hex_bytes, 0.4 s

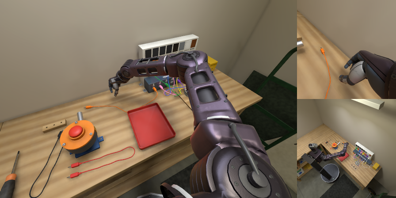R -191 459 490, -19 96 -19, -69 0 72, 13, tips 13 21 104, 13 57 105, 6 36 63, -9 34 55, -18 33 50. Base. Head -37 46. Camera 548, 0 72 69, 100 0 0

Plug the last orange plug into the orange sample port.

A7399DA00661A79BF1D66800800800800800800800800800800800800800800800800800800800800
